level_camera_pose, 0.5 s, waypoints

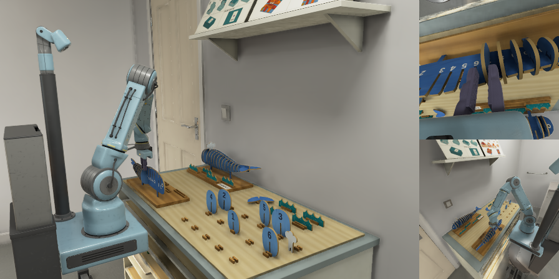R -320 424 1549, 0 100 0, -50 0 87, 16. Base. Camera 1362, 0 19 98, 100 2 0
R420606637500600500450500587016 B500500500

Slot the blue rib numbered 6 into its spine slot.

R429591628500600500466500594019
